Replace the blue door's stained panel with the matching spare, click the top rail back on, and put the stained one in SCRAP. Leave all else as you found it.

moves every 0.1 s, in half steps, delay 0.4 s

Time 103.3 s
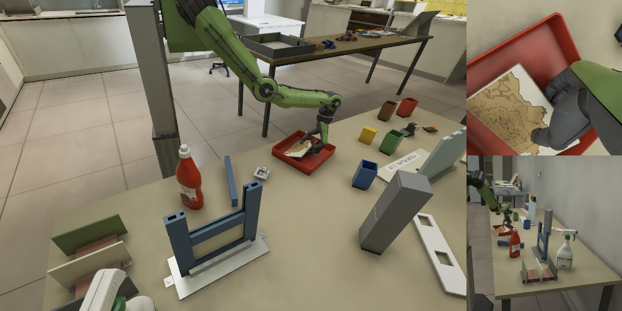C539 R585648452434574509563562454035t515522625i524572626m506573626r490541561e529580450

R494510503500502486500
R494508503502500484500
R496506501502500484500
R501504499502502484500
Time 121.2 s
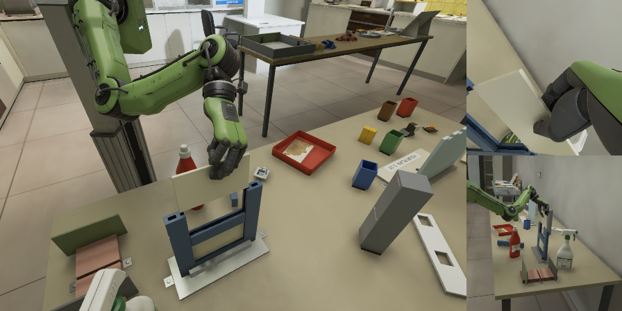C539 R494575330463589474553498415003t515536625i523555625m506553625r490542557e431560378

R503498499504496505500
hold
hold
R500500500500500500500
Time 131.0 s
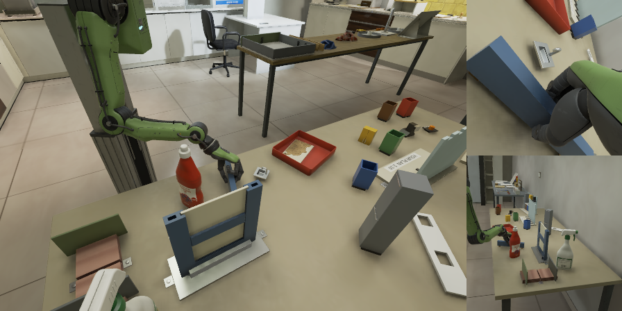C539 R500652402509591460599496514017t514530625i524561626m506562625r490540560e400598420

R503414452503532506500
R503416438501536507500
R501420430499538506500t503513497r500501499
R498422427497538505500
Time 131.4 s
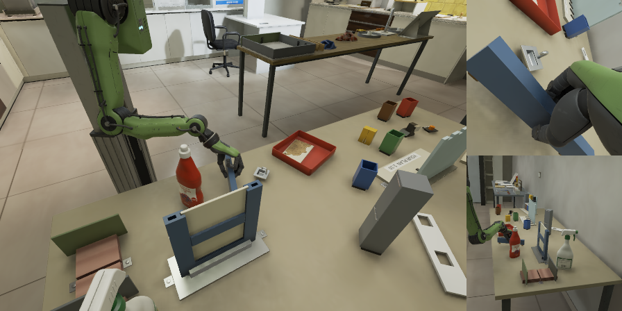C539 R500642401506592460600497509017t514530624i523561626m506562625r490541557e400597417

R495424427495536504500
R493426428495536504500
R493426428494536503500
R491426427495536502500
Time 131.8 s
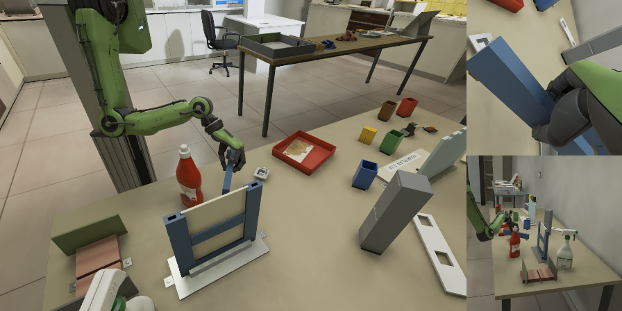C539 R500624388492592462599502483017t515530624i523561626m506562625r490542556e408593407

R489426426495538502500
R487426425495536502500
R486426423495536502500
R486430420496536500500
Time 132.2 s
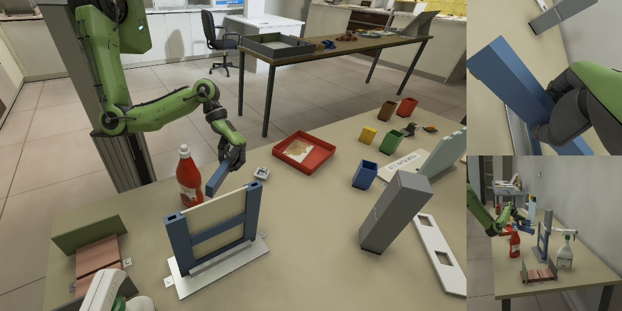C539 R498608373479591463590504457017t515529625i524561626m506562625r490543555e416585396

R487436414495534497500
R490446407496532495500
R493468406497530492500
R497490415498526490500
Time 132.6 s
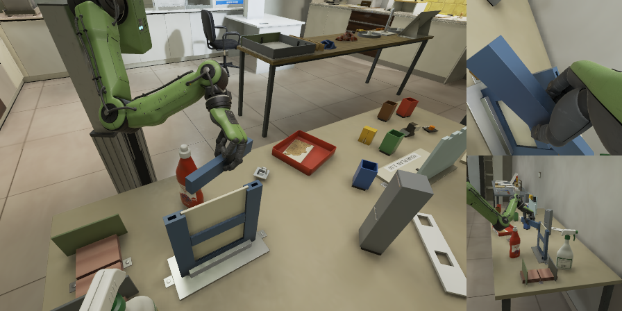C539 R496592357468589468574502433017t515529625i524561626m506562625r490543555e424575387

R498516444499518493500
R497530476500508496500
R498524495499502497500
hold
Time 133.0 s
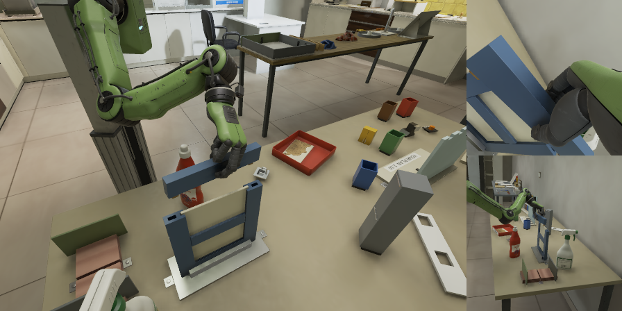C539 R494582338464590475555499417017t515529625i524561626m506562625r490543555e430565380

hold
hold
R502500501499500497500
R502502501
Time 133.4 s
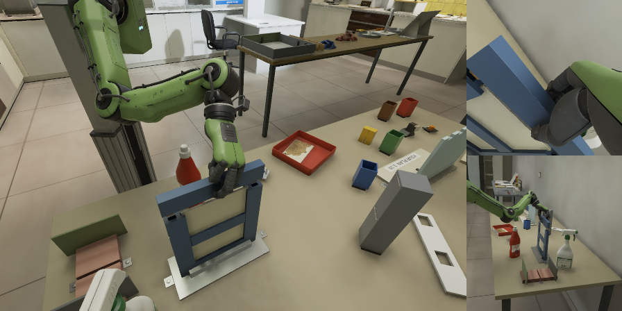C539 R494586330465591478547497412017t515529625i524561626m506562625r490543555e430563379

R501502503499502497500
R501502503497502496500t501513496i499491497m500497499
R499506502
R500510500500500500500
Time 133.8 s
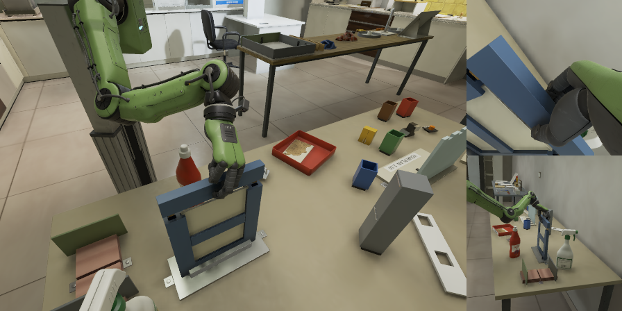C539 R494586330466591478547496412017t515529625i524561626m506562625r490543555e429563379

R500512500
R501512503
R501508503
hold
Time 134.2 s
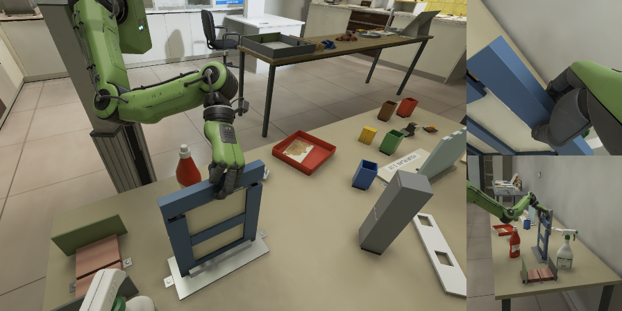C539 R494587330468592477547494412017t515529625i524560626m506562625r490543555e428564379

hold
hold
hold
hold
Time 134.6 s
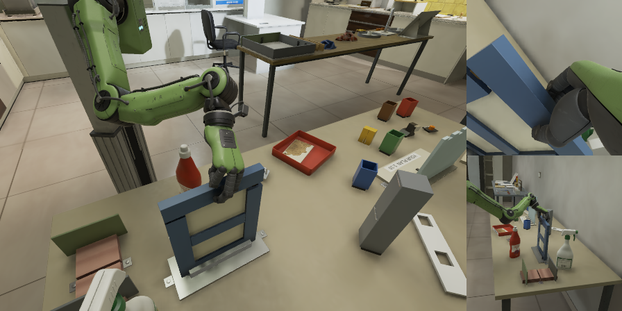C539 R494590330468592477547495412017t515530624i524561626m506562625r490543555e428565380

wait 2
R501500503498498499500t503522493i497486495m500492496r500500501
R501500503498496499500t505534486i496480492m499486493
R501500503497496501500t505538483i496478491m499485493
R501502503497496501500i497478490
R499502502497496501500i498477490
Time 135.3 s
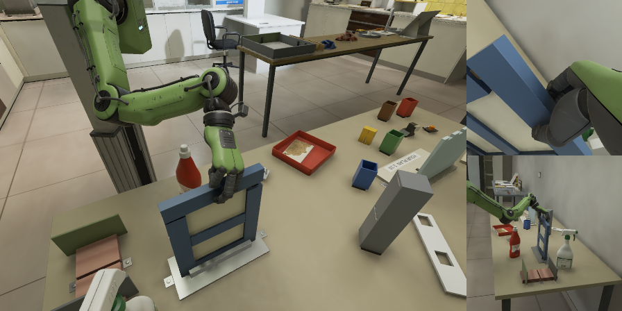C539 R494590330468592477547495412017t515530624i524561626m506562625r490543555e428565380

R500502500497496501500r500500499
R502500501497494501500
R501500503497494501500
R501502503
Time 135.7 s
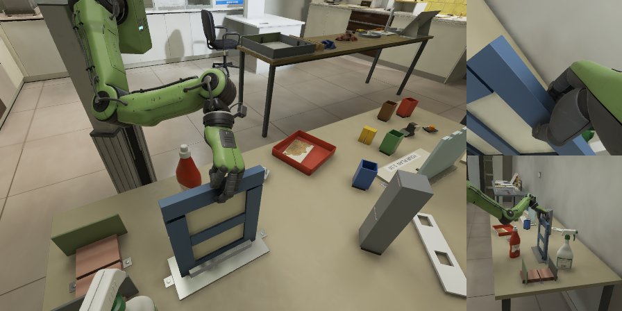C539 R494590330469592475549493413015t515531624i523561626m505561624r490543556e427565380

R501506503499496502500
R502510501499496502500
R502512501500496500500
R502514501
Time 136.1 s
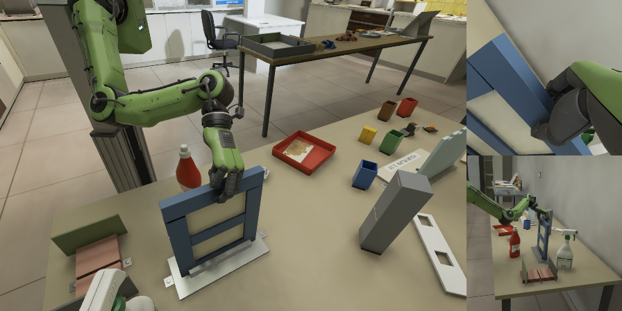C539 R494591330469591472552492415015t516530625i525560626m505561624r490543555e425566380

R502518501
R502522501
R501526498
R501526498501498503500
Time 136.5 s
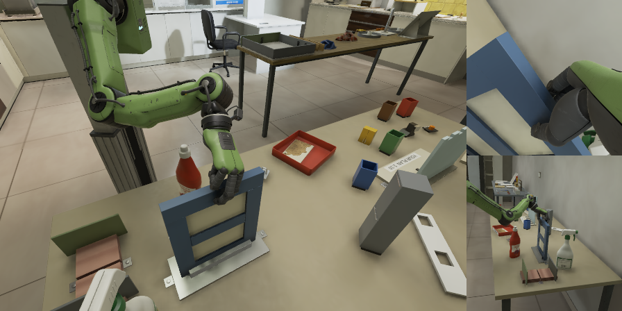C539 R494592330469591471554491416015t516531624i525561626m505561625r490543555e425566380

Rt504537482i495479491m500485492
hold
hold
R502516496
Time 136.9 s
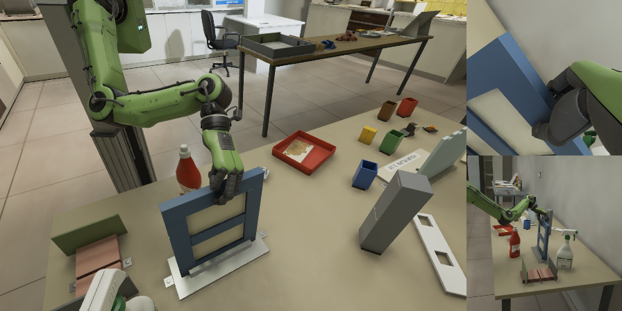C539 R494592330470591471554491416015t515531624i525561626m505561625r490543555e424566380

R501506498
R503498499
R503492499500502500500
hold
R502492501
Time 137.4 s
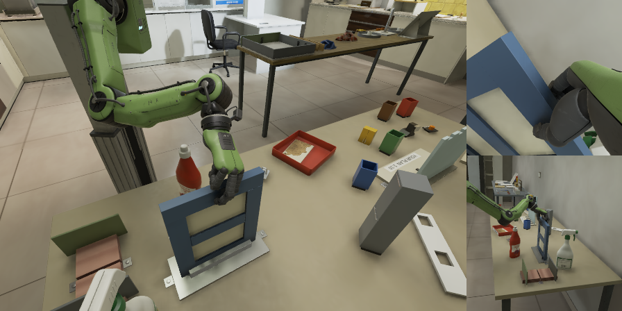C539 R494592330470591471555491417015t514532624i523562626m505562625r490543555e425567380

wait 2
R502496501t502520493i499488496m500492496
R502498501t500501500i500500501m500499500
R502500501t500499500i500502500m500502500
R502496501i499500500m500500499
R500478500t500500499i499501499m500501499
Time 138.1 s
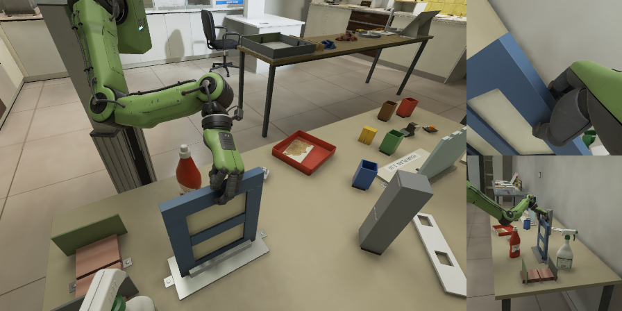C539 R494592330469591472554492416015t515532624i523562626m506562625r490543555e425566380

R500454500497500501500t500499499i500502499m500502500
R496442507494500499500t500489500i500511499m500512501r500499504
R491442518489500494500t500486500i501512500r500497506
R480448537484498487500t500491500r500497507
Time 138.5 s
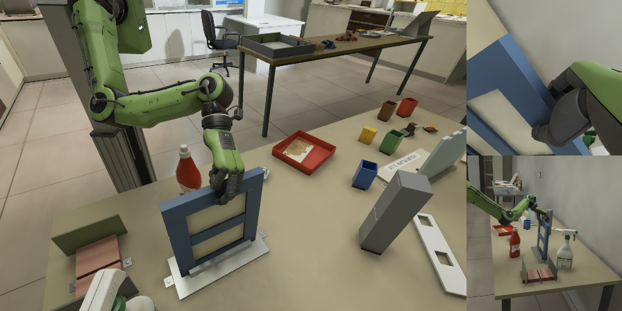C539 R494592330469591471554492416020t515529624i523564627m506564625r490543555e425566380

R469452554482498484500t500498500i501503500r500499506
R466460557485496485500
R472470549488496489500r500501503
R485486528494498495500i500499500
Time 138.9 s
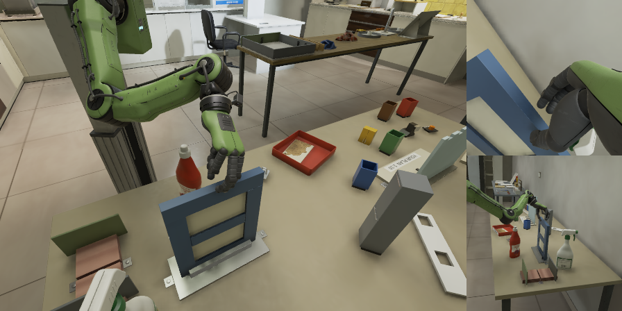C539 R493580332471590467554487417038t515520624i523573626m506573625r490541559e424563377

R495496509r500500501
R502502501500500500500
hold
hold
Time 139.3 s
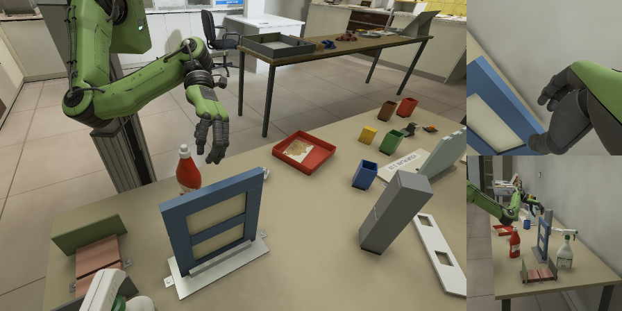C539 R487571342482588455554471421043t515518624i524576626m506576625r490540565e414561373

hold
hold
R500500500
hold
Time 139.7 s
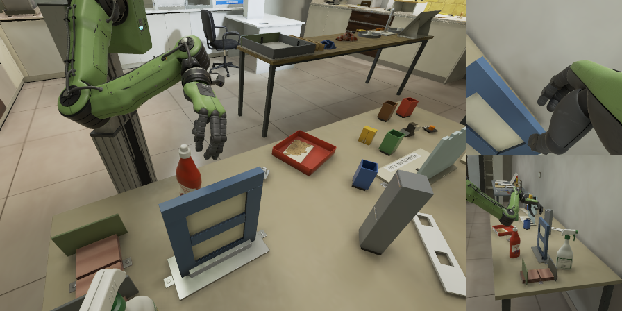C539 R487571343483587455554470421043t515518624i524575626m506576625r490540566e413561373

hold
hold
hold
hold
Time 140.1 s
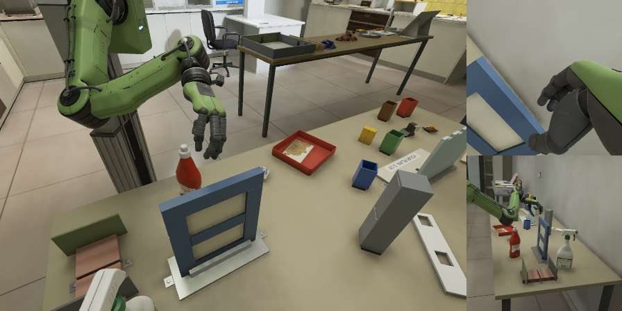C539 R487571343483587455554470421043t515518624i524575626m506576625r490540566e413561373

hold
hold
hold
hold
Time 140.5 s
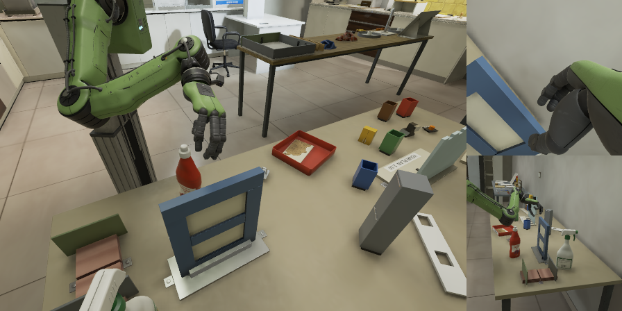C539 R487571343483587455554470421043t515518624i524575626m506576625r490540566e413561373

hold
hold
hold
hold
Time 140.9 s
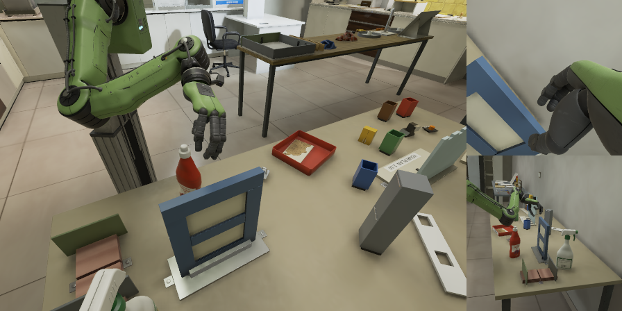C539 R487571343483587455554470421043t515518624i524575626m506576625r490540566e413561373

done
